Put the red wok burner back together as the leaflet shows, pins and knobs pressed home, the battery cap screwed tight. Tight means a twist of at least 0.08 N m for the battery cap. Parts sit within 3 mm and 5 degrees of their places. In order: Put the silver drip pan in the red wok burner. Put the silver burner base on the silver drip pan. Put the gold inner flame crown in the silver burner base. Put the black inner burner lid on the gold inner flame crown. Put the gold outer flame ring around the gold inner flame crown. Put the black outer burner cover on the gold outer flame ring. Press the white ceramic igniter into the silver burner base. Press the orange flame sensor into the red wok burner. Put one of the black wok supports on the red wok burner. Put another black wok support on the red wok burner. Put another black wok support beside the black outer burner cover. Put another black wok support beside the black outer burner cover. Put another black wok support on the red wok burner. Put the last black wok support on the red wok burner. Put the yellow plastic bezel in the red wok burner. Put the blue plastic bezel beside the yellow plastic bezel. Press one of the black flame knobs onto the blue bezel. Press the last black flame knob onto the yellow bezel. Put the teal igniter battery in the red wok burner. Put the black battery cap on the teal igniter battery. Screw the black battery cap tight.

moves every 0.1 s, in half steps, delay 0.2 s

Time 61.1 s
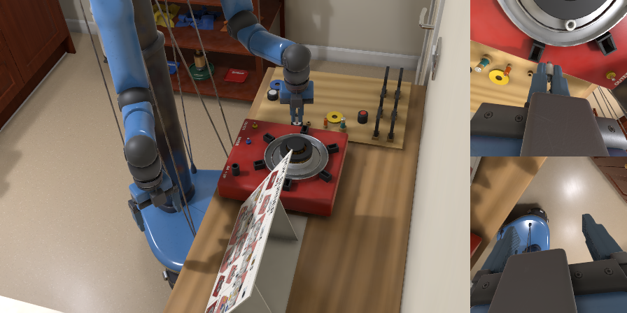C546 R425782475501600495416498445094e407747552 L518785563500600506400500501010e483742629

L493520488498486501500
hold
hold
L501500502
L501508502
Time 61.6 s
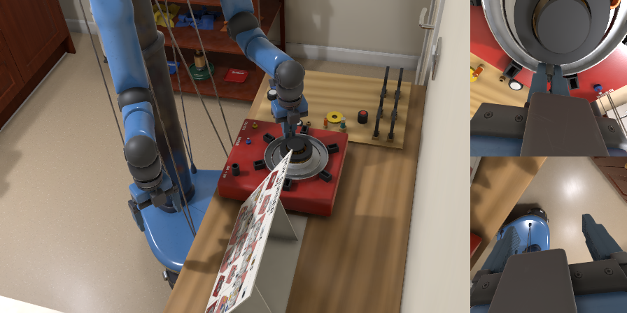C546 R425782475501600495416498445094e407747552 L513789553498600507404500473010e483739623

L503520500
L503522500
hold
L501508502
hold
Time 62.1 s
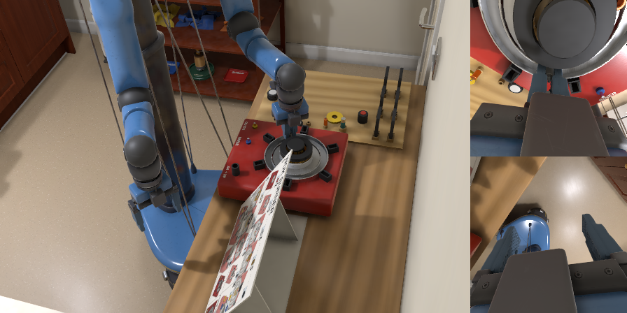C546 R424782475501600495416498445094e407747552 L513792553498600507404499474010e483739623

L501506502502500499500
hold
hold
L501512502
L501518502
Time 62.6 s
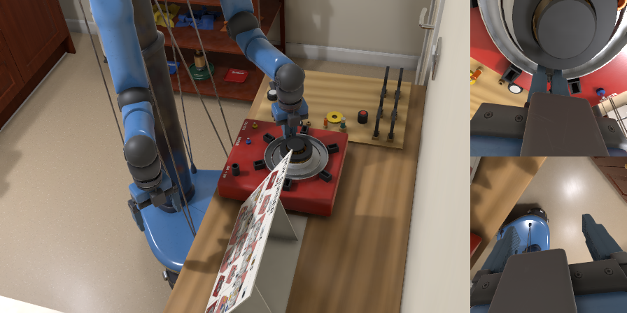C546 R424782475501600495416498445094e407747552 L513792553498600507404500474010e483739623

L501524502
L501524502
L501526502
L501524502
L501518502
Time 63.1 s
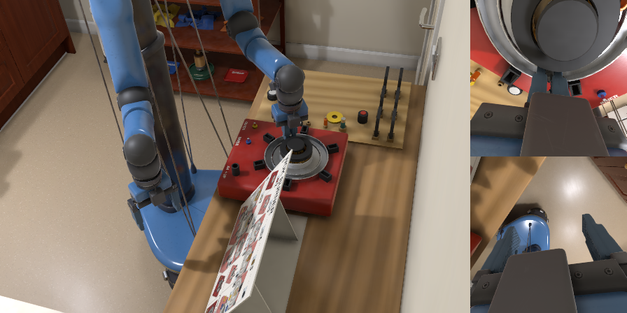C546 R424781476501600495416498445094e407747552 L513793553499600506404500474010e483739623

L501512502
L501506502
L501500502
hold
hold
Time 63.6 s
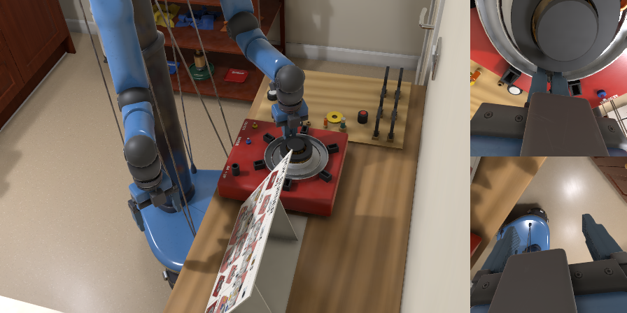C546 R424782475501600495416498445094e407747552 L513793553498600507404500474010e483739623

L501500502500500500516
hold
hold
hold
hold
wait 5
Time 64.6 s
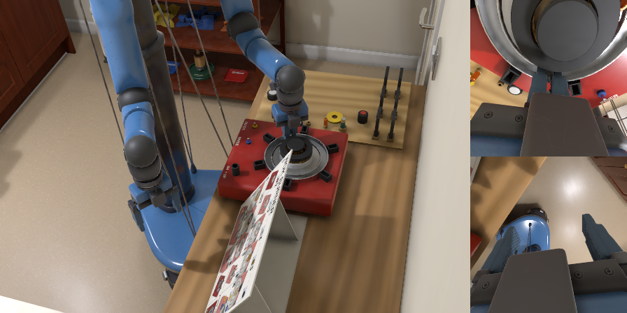C546 R424782475501600495416498445094e407747552 L513793553498600507404500474016e483739623

L499494498
L499474498
L501450502496498498500
L512424508488492494500
L525414521480482491500
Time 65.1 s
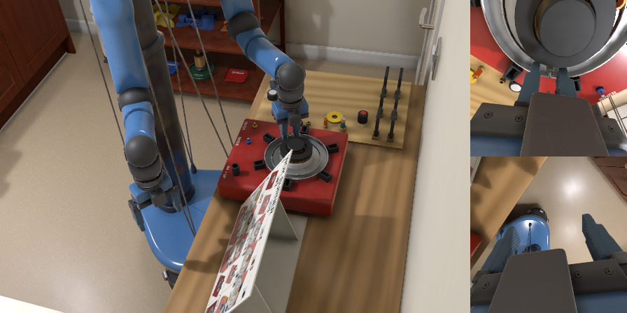C546 R425782475501600495416498445094e407747552 L513789553498600506404500473026e483739623

L549440548480466491500
L571480571487450497500
L579516582499444506500
L574540582509444511500
L566560575516448513500
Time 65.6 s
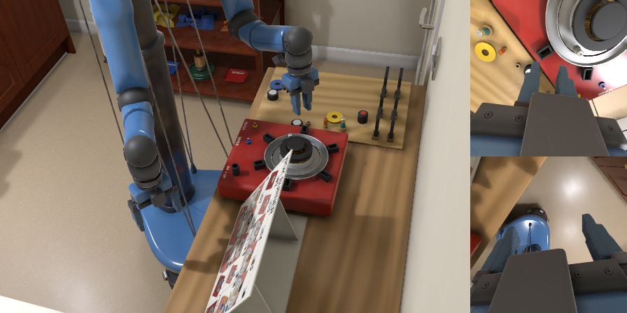C546 R424782475501600495416498445094e407747552 L523775563504600493413500450026e484743632

L559570570516454513500
L546566553509464508500
L530556537504476502500
L515534519502488499500
hold
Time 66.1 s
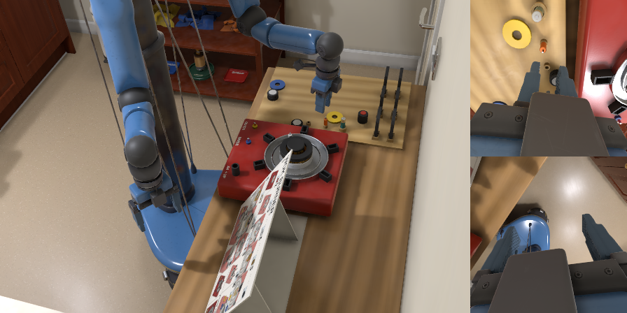C546 R425782475501600495416498445094e407747552 L541792583494600503446500416026e490744638

L500500500500500500500
hold
L499504498
L499530498
L497558500
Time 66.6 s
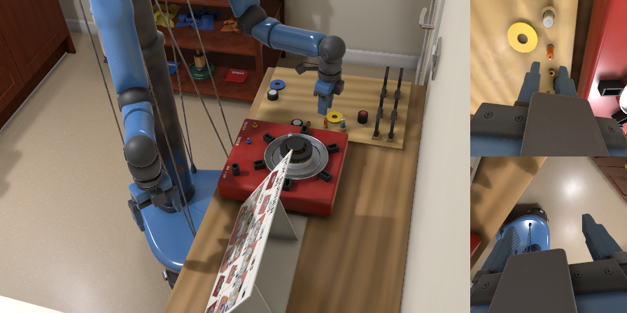C546 R425782475501600495416498445094e407747552 L543795585494600503449500414026e490744639

L498564501
L498552501
L500528500
hold
hold
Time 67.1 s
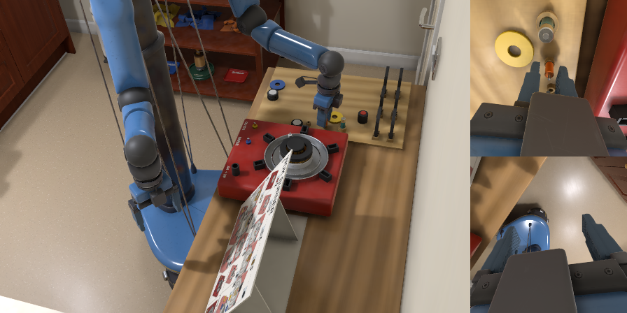C546 R425782475501600495416498445094e407747552 L542808585494600504449500414026e490744640

hold
L500498500500500500474
hold
L500500500
hold
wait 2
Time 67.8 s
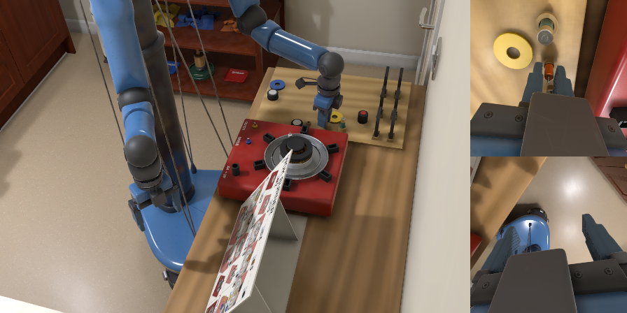C546 R425782475501600495416498445094e407747552 L542809585494600503449500414012e490744639

L498494501
L500472500
L497448497500498500500
L483436475500486500500
L465434451500470500500
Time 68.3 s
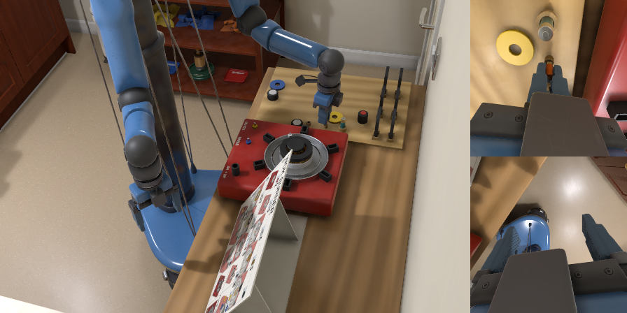C546 R425782475501600495416498445094e407747552 L542805584494600503449500414010e490744640

L454438427502458499500
L444442412500448500500
L439444405500444500500
L439444405500444500500
L439444405497444500500
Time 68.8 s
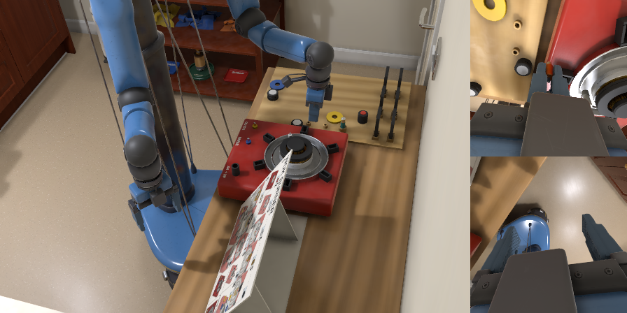C546 R425782475501600495416498445094e407747552 L531788567494600502483501402010e489742632

L439448405497442500500
L436460402498440501500
L435476401498440501500
L439508405498444501500
L447542419498452501500
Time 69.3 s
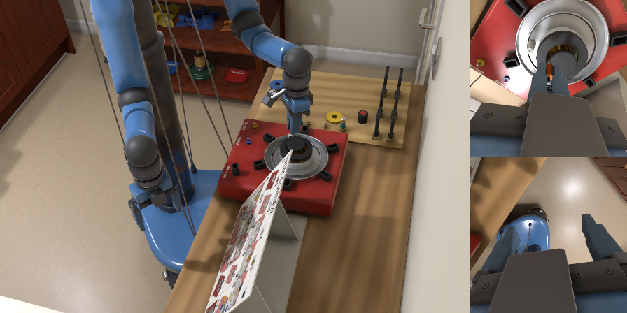C546 R425782475501600495416498445094e407747552 L513775540495600498537500407010e487734615

L468568451498470501500
L489574483498488501500
L500548500497496500500
L503516503
hold
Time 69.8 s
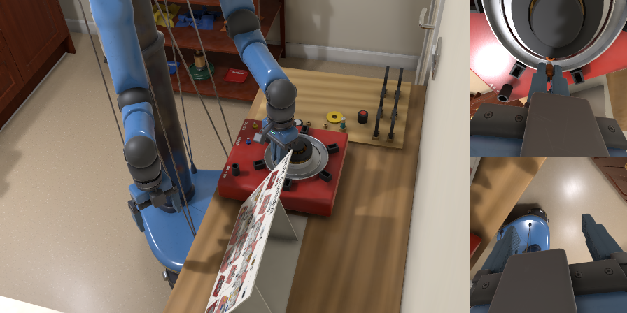C546 R424782475501600495416498445094e407747552 L504788526495600497562501422010e484726604

L501500502
L500502500
L502514499
L503524500
L503516500
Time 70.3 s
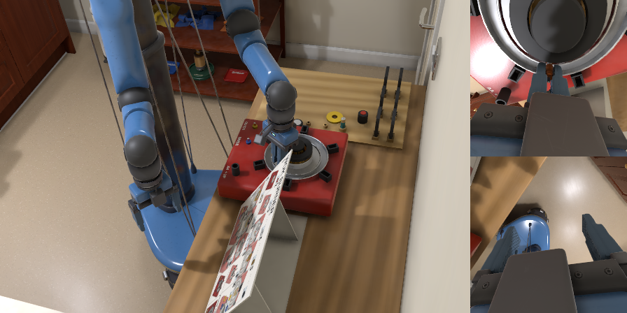C546 R424782475501600495416498445094e407747552 L504790526495600496563500422010e484726605

L501514502
L501512502501500502500
hold
hold
L500512500
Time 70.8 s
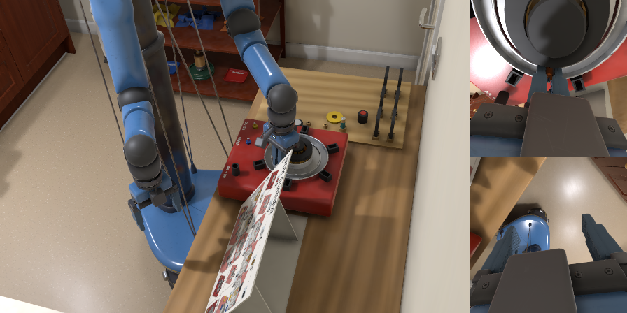C546 R424782475501600495416498445094e407747552 L504792526495600496562500422010e484726604

L500518500
L500526500
L500530500
L500524500
hold
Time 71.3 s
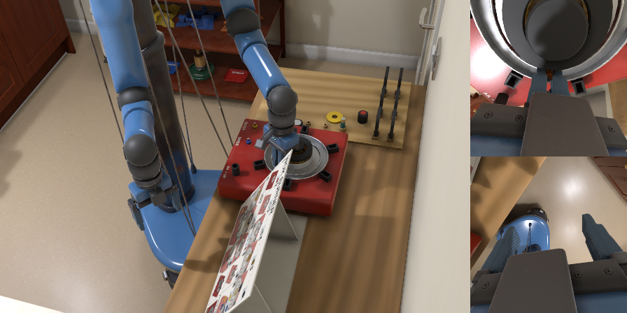C546 R424781476501600495416498445094e407747552 L504793526495600496563500422010e484725603

L501518502
L501510502
L500504500
L500500500
L500498500
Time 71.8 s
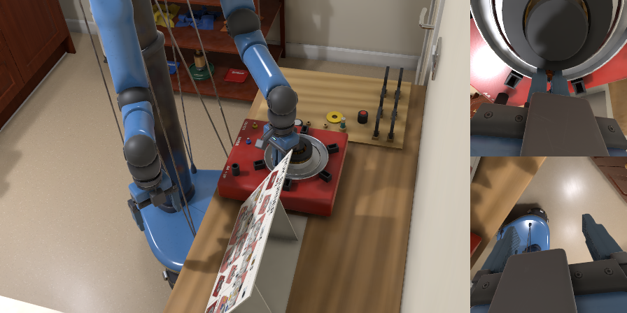C546 R424782475501600495416498445094e407747552 L504793526495600496562500422010e484725604

hold
hold
L500498500498500501540
L500498500498500501540
L500498500500500500540
L498500501500500500540
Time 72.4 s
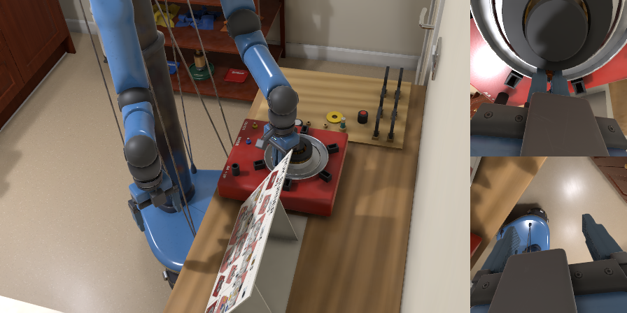C546 R425782475501600495416498445094e407747552 L504793526494600496563501422013e484726604

L498500501500500500540
L500500500500500500527
L500500500
hold
hold
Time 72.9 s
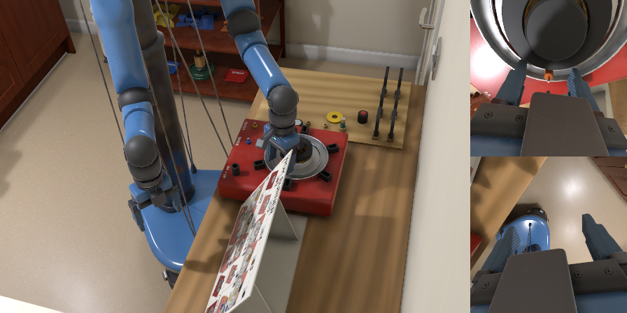C546 R425782475501600495416498445094e407747552 L504793526494600496563500422069e484726604

hold
L501486502
L501460502
L513438510500504497500
L536424522500514497500
L563436539499524496500
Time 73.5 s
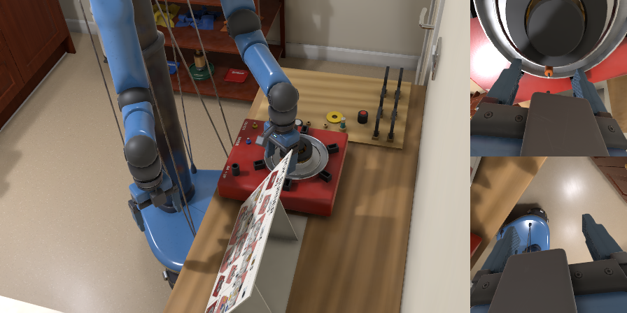C546 R425782475501600495416498445094e407747552 L505789526494600496563500422076e484726605

L589466556499532496500
L604490565501536494500
L608498564501536492500
L607502565501538492500
L604500565502538493500
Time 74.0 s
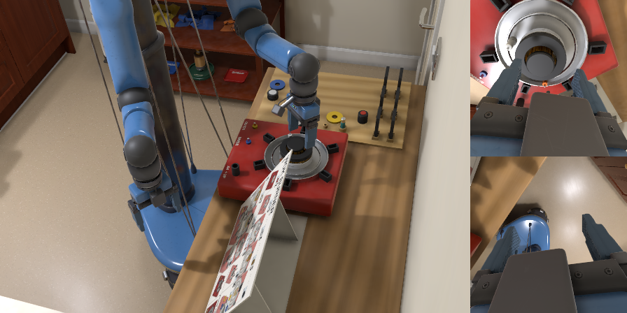C546 R424782475501600495416498445094e407747552 L523776537497600496542497409076e491729611

L604498565502538493500
L604500565502538493500
L604500565502538493500
L607500565502538493500
L607504565502538493500
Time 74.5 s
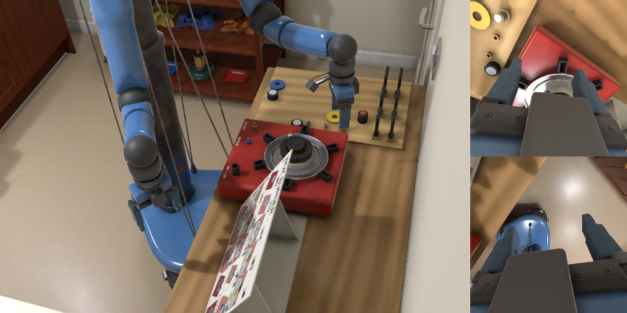C546 R424782475501600495416498445094e407747552 L553776555502600497507497400076e502730619

L604508565504536492500
L584522553502530493500
L552548533502520496500
L523550515500510497500
L505526503
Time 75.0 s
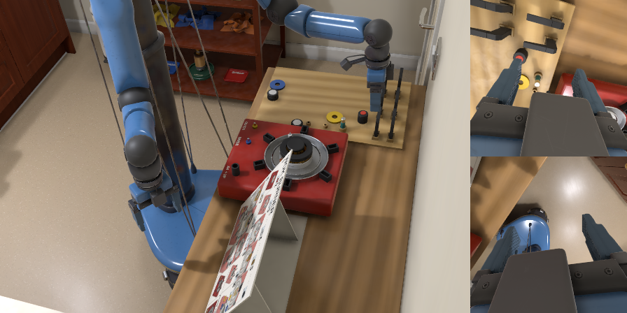C546 R425782475501600495416498445094e407747552 L580779573507600497474499403076e514726625

hold
hold
hold
hold
L498532501
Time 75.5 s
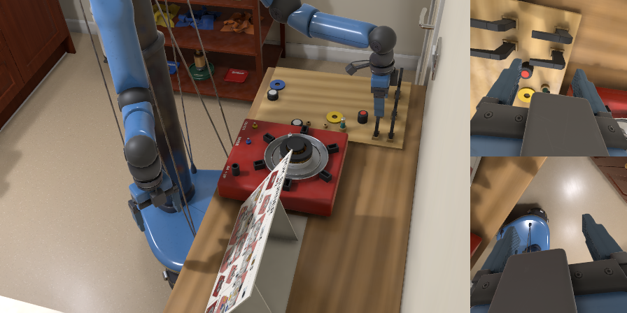C546 R425782475501600495416498445094e407747552 L583785574508600497470500405076e516725625

L498562501
L497564500
L499550498
L500528500
hold
